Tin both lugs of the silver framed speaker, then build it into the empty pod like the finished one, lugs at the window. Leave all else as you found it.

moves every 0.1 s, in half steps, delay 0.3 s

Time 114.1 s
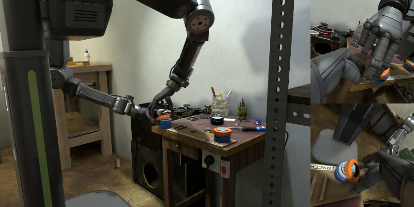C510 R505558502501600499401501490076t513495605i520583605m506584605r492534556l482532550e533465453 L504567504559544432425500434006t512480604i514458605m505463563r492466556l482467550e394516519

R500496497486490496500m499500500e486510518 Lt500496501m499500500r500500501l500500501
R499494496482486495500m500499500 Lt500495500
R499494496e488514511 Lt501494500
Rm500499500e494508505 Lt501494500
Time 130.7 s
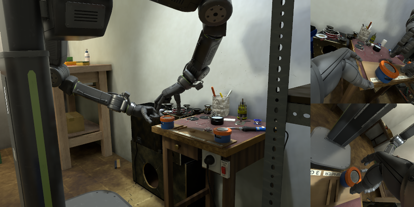C510 R510552491487598516402489485074t512496605i520583606m506582605r491534555l482533550e541462433 L499565509559544432425500434045t512500605i513422605m505463562r492466555l482467550e389514524

R494500508487442482500e466502570 L499498498
R494500505490454485500e473506548
R496500501494472490500e483506529
R497500500
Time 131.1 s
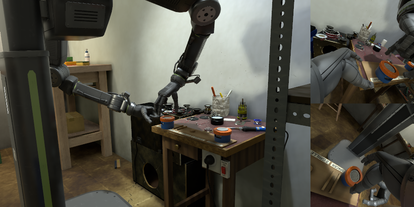C510 R510552492495600504416498447074t512496605i520583606m506582605r491534555l482533550e536460450 L499565510559544432425500434045t512500605i513422605m505463562r492466555l482467550e389514524

R499500498499496498500
hold
hold
R499504498t500502500i500498500m500498500
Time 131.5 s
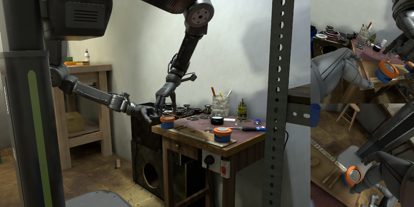C510 R509553493500600500425500434074t512496605i520583606m506582605r491534555l482533550e533460456 L499565509559544432425500434045t512500605i513422605m505463562r492466555l482467550e389513524

R499510498t500503500i500499500
R499518498t500508501i500497500m499495500r500500498l501500499
R499520498t500501500i500499500m500499500r500499500l501500500
R499522498t500498500m500501500
R499520498t500497499r500500501l500500501
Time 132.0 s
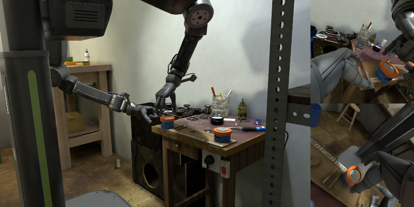C510 R509553493500600500426500433071t513498605i520581606m506581605r491534555l482533550e532461457 L499565509559544432425500434045t512500605i513422605m505463562r492466555l482467550e389513524

R500516500
R500512500
hold
hold
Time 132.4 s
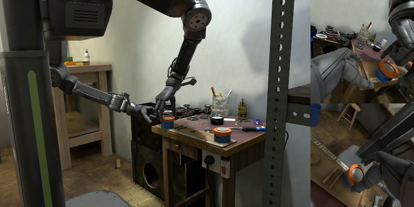C510 R509557493500600500426500433069t512498605i520580606m505580605r491534555l482533550e531464457 L499565509559544432425500434045t512500605i513422605m505463562r492466555l482467550e389513524

hold
Rt500504500i500499500m500497500
Rt500506500i500496500m500495500
Rt500506500m500495500
Rt500506500i500497500m500495500
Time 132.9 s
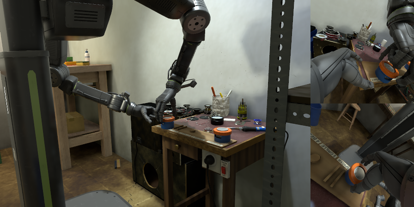C510 R509559493500600500425500433069t513498604i520580606m505581605r491534556l482533550e530465458 L499565509559544432425500434045t512500605i513422605m505463562r492466555l482467550e389513524

Rt500506500i500496500m500495500
Rt500505500m500495500
Rt500500501i500496500m499500500
Rt500505500i500499500m500498500
